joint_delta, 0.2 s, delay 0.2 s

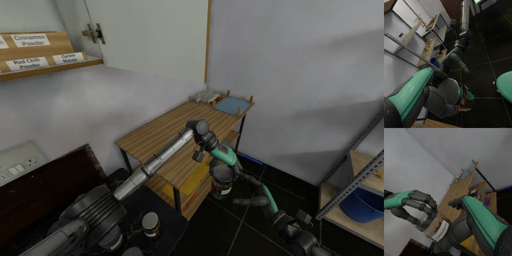R joints -14 56 -31 105 54 26 73, 409 -178 1029, 42 90 -7, 91 -42 1, 96, tips 15 -14 122, 21 105 124, 4 108 124, -12 108 121, -28 107 101. L joints 46 2 -47 75 64 -83 -50, 433 -117 1068, 0 0 -100, 18 98 0, 65, tips 15 -7 125, 22 -87 125, 4 -88 126, -13 -81 121, -27 -84 110. Torso joints 454. Base. Head 0 36. Camera 88 -1 1530, 81 0 -58, 0 -100 0

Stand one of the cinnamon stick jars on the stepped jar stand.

R542407494486499432440500t500500500i500503498m500500500r500500500l500499501 L480512501542464522577485t502455489i499528496m500518497r500503500 B500500500
